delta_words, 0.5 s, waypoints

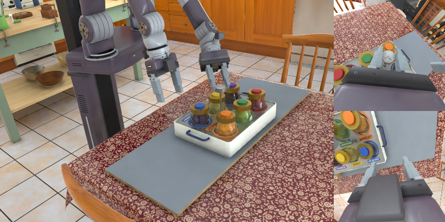R -34 457 945, 16 97 -16, -72 1 -69, 72. L 132 455 975, 10 57 -81, -99 0 -12, 36. Base. Camera 660, -5 48 88, 100 10 0

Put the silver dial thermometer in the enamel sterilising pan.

R right 0 L down 3 tipaway 0 close 11 B500500500
